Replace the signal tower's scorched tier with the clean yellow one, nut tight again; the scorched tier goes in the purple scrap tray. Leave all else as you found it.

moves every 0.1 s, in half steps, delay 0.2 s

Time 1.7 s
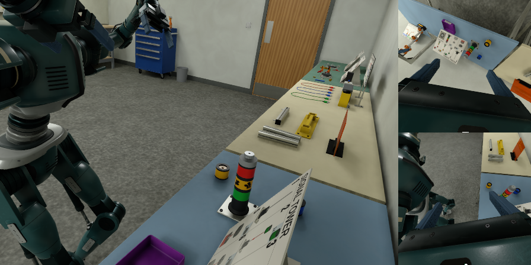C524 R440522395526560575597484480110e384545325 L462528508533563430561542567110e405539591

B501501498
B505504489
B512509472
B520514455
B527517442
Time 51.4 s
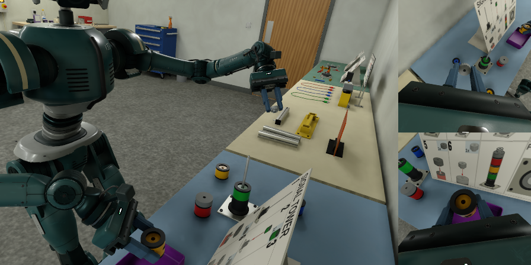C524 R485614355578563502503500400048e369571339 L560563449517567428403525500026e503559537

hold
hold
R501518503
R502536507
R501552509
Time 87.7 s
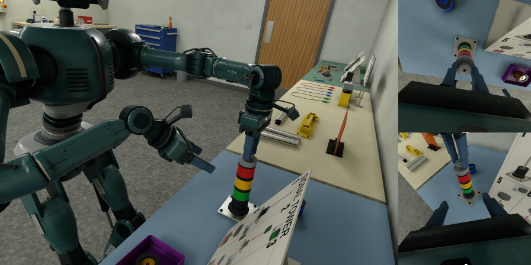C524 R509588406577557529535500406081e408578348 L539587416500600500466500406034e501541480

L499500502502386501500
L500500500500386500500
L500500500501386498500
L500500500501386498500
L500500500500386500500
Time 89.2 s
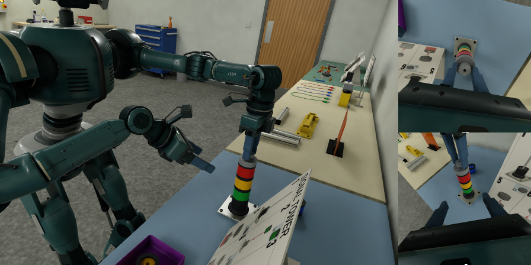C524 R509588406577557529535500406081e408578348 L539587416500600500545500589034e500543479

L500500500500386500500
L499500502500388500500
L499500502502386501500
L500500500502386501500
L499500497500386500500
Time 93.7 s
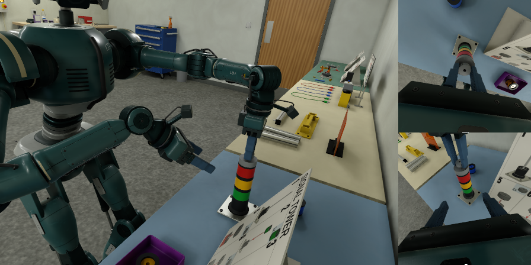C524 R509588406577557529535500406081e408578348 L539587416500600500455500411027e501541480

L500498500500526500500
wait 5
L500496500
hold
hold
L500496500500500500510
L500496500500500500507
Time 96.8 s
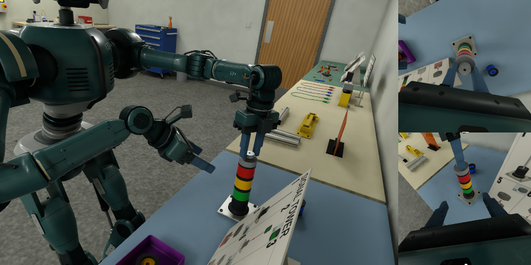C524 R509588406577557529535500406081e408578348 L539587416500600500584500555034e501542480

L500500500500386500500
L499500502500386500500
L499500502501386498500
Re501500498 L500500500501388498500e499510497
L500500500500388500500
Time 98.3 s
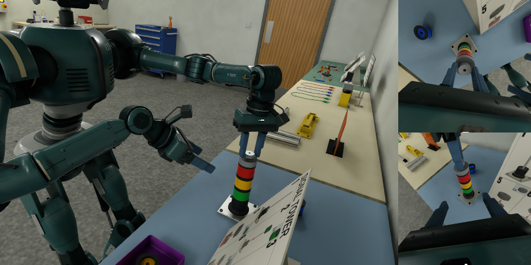C524 R509588406577557529535500406081e408578348 L539587416500600500403500477034e500545479

hold
L500500500500500500500
hold
L500500500500524500500
L500500500500570500500
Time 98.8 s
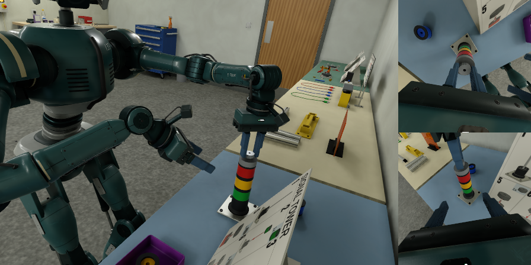C524 R509588406577557529535500406081e408578348 L539587416500600500403500477027e500545479

L500500500500602500490
L500500500500612500500
L500500500499614502500
L500500500499612502500
L500500500499612502500
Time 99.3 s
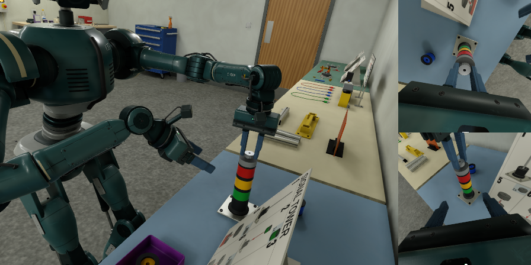C524 R509588406577557529535500406081e408578348 L539587416500600500413500549027e500544479

L500500500499614502500
L500500500499614502500
L500500500500614500500
L500500500500614500500
L500500500497614501500
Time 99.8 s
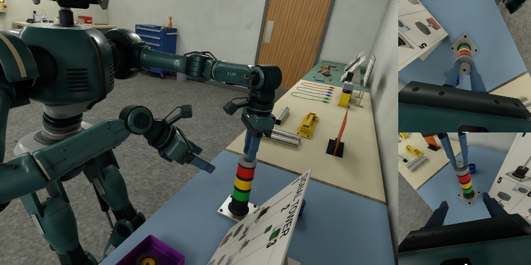C524 R509588406577557529535500406081e408578348 L539587416500600500508500600027e501543479

L500500500497614501500
L500500500499612502500
L500500500499614502500
L500500500497614501500
L500500500497614501500
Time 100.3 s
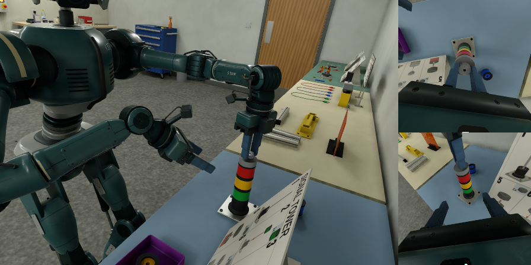C524 R509588406577557529535500406081e408578348 L539587416500600501585499553027e501542480

L500500500499614502500
L500500500499614502500
L500500500499614502500
L500500500499614502500
L500500500501612503500
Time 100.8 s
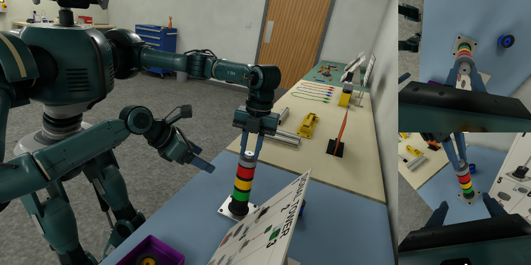C524 R509588406577557529535500406081e408578348 L539587416501600500588499453027e501541480

L500500500501612503500
L500500500500614500500
L500500500500614500500
L500500500500614500500
L500500500500614500500
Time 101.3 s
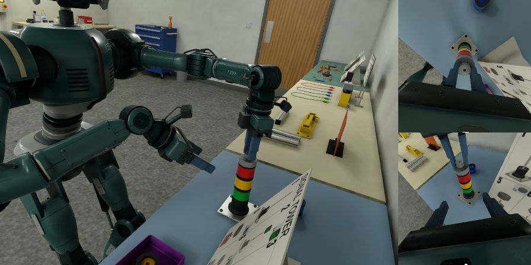C524 R509588406577557529535500406081e408578348 L539587416500600500494500400026e501541480

L500500500500614500500
L500500500500588500500
L500498500500546500500
hold
hold
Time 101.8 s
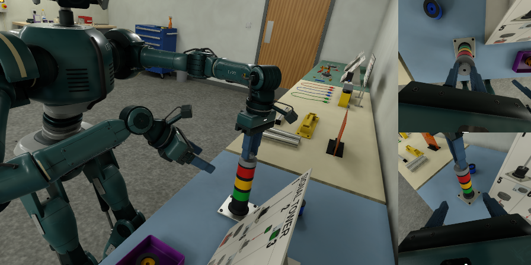C524 R509588406577557529535500406081e408578348 L539587416500600500424500435026e501540480

hold
L500498500500498500510
L500498500500498500507
L500500500
hold
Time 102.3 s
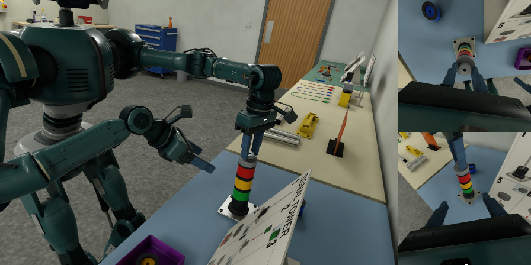C524 R509588406577557529535500406081e408578348 L539587416500600500423500436036e501540480

L500502500500476500500
L500502500500434500500
L500500500500404500500
L500500500500392500500
L500500500500390500500e500508500
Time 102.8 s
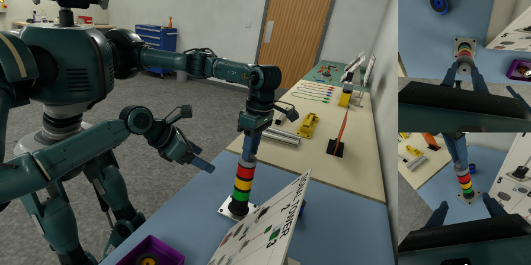C524 R509588406577557529535500406081e408578348 L539587416500600500446500416034e501540480

L500500500500390500500
L500500500500390500500
L500500500500390500500
L500500500500390500500
L500500500502390501500
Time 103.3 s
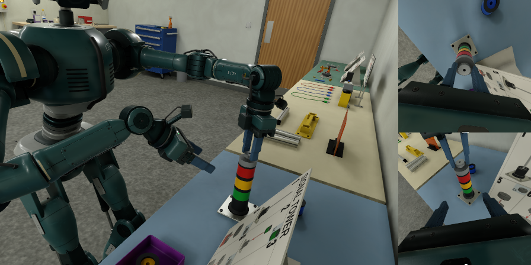C524 R509588406577557529535500406081e408578348 L539587416500600500542500409034e501541480

L500500500502390501500
L500500500501390498500
L500500500501390498500
L500500500500392500500
L500500500500392500500
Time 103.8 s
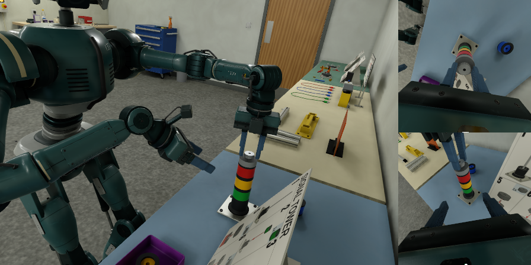C524 R509588406577557529535500406081e408578348 L539587416500600500599500487034e501542479

L500500500501390498500
L500500500501390498500
L500502500500390500500
L500502500500414500500
L500500500500456500500
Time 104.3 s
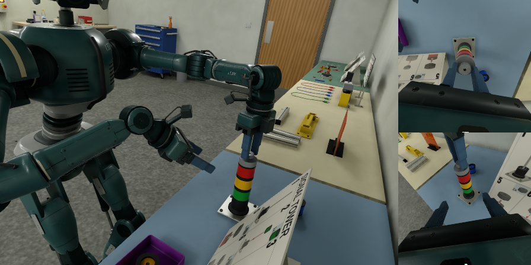C524 R509588406577557529535500406081e408578348 L539587416500600500564500577034e501542480

hold
hold
L500500500500502500481
hold
hold
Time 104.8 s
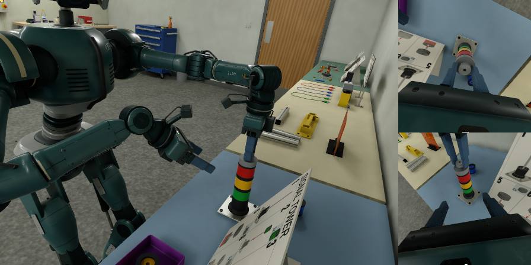C524 R509588406577557529535500406081e408578348 L539587416500600500539500592034e501542480

hold
L500500500500524500500
L500500500500568500500
L500500500500600500500
L500500500499610502500
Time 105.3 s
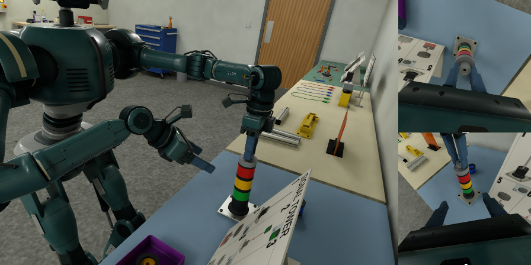C524 R509588406577557529535500406081e408578348 L539587416500600500551500586027e501542480

L500500500499612502500
L500500500499610502500
L500500500499610502500
L500500500499612502500
L500500500499612502500
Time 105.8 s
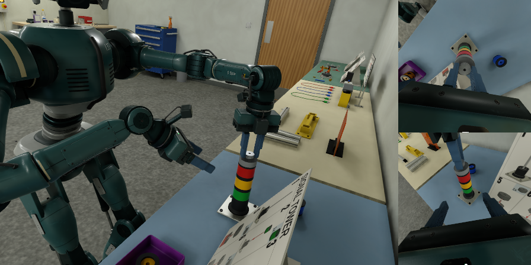C524 R509588406577557529535500406081e408578348 L539587416500600500600500493027e501541480

L500500500499612502500
L500500500499598502500
L502500501499576502500
L502500501499560502500
L502500501500556500500
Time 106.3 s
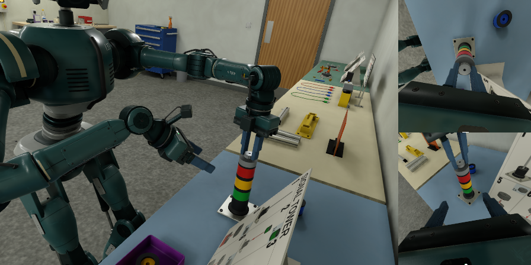C524 R509588406577557529535500406081e408578348 L539587416500600500561500421027e501541480

L502500501500554500500
L502500501500554500500
L502500501500546500500
L502500501500534500500
L502500501500524500500
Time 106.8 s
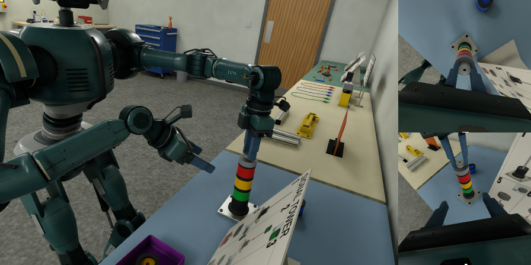C524 R509588406577557529535500406081e408578348 L539587416500600500516500401027e501541480

L500500500500520500500
L500500500500520500500
L498500499500520500500
L500500500500520500500
L500498500500518500500
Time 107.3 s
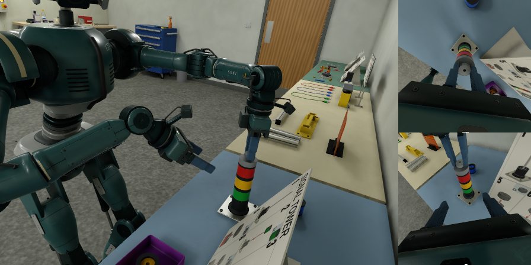C524 R509588406577557529535500406081e408578348 L539587416500600500496500400027e501541480

L500498500500518500500
L500500500500518500500
L498500499500520500500
L498500499500520500500
L500500500500498500500
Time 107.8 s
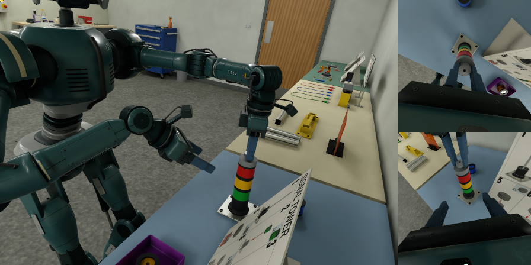C524 R509588406577557529535500406081e408578348 L539587416500600500481500402026e501540480

hold
hold
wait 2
L500500500500496500510
hold
L500500500500498500500
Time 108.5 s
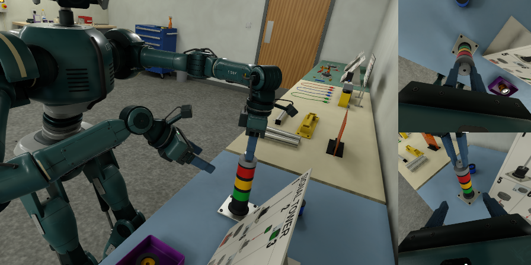C524 R509588406577557529535500406081e408578348 L539587416500600500479500402026e501540480

hold
L500498500500500500506
L500484500
L500466500500500500505
L504454508496500501500
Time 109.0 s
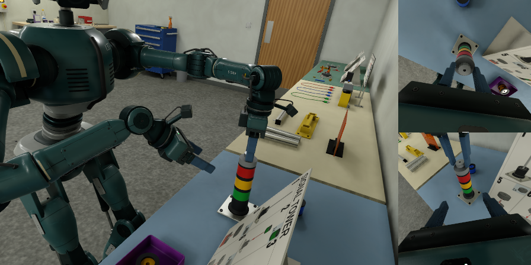C524 R509588406577557529535500406081e408578348 L539587416500600500480500402042e501540480

L510452516489500503505
L518460529479500506500
L523470539471500505505
L525478544466500506500
L527480547466500508505
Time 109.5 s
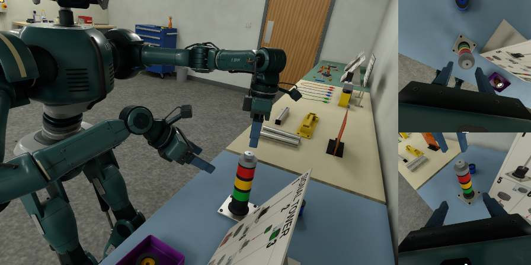C524 R509588406577557529535500406081e408578348 L541577419498600492480492402052e503536486

L525482544466500508500
L525482544466500508505
L527480547466500508500
L527480547466500508503
L525480546466500506500
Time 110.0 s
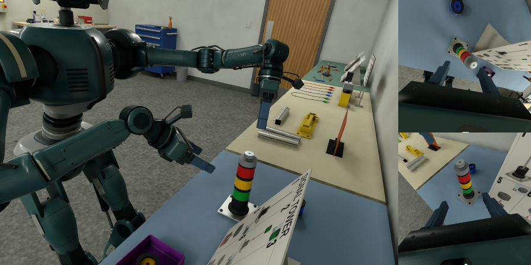C524 R509588406577557529535500406081e408578348 L548571433492591459482458411067e508543513

L525480546466500506500
L525480544468500506500
L524482542472500508500
L517486531479500506500
L510490520486500504500
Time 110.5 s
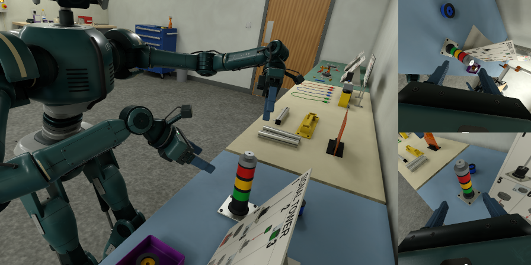C524 R509588406577557529535500406081e408578348 L554566444488575436484434426070e507548526

L505494510491500501500
hold
hold
L500500500
hold
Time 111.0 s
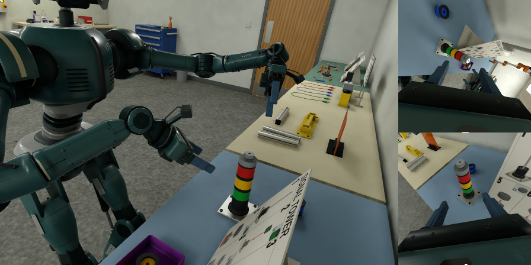C524 R509588406577557529535500406081e408578348 L557563449486566427486425435070e506550530

hold
L500502500
hold
L500502500
hold
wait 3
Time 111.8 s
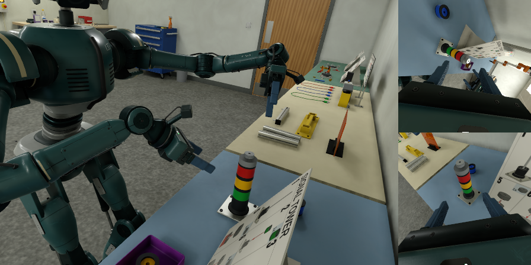C524 R509588406577557529535500406081e408578348 L557563449486567427486425435070e506550530

hold
hold
hold
hold
hold
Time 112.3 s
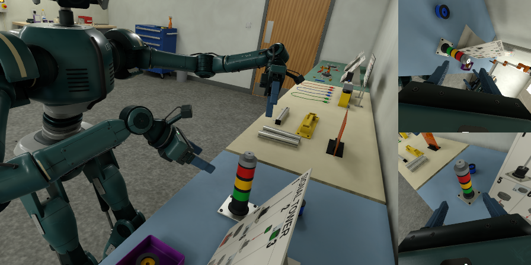C524 R509588406577557529535500406081e408578348 L557563449486567427486425435070e506550530

done
